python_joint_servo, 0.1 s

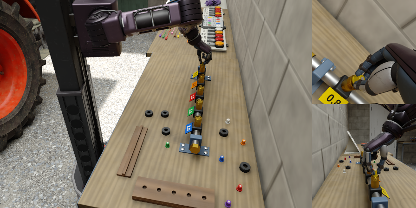R joints 103 7 -120 99 61 -71 114, 519 41 966, 0 0 -100, 98 -21 0, 5, tips 12 30 105, 20 48 105, 5 47 105, -8 35 50, -18 34 45. Torso joints 699. Base. Camera 189 -998 1495, 7 80 -60, 100 -9 0
arm.servo_j([1.804, 0.127, -2.095, 1.723, 1.069, -1.242, 1.991])
arm.gripper.move(0.005)
arm.move_thumb(0.012, 0.030, 0.105)
arm.move_index(0.020, 0.048, 0.105)
arm.move_middle(0.005, 0.047, 0.105)
arm.move_ring(-0.008, 0.035, 0.050)
arm.move_little(-0.018, 0.034, 0.045)
torso.move(0.699)
base.move(0.000, 0.000, 0.000)

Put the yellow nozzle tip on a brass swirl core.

arm.servo_j([1.798, 0.123, -2.097, 1.719, 1.067, -1.240, 1.992])
arm.move_thumb(0.012, 0.029, 0.105)
arm.move_index(0.020, 0.050, 0.105)
arm.move_middle(0.005, 0.048, 0.105)
arm.move_little(-0.018, 0.033, 0.045)
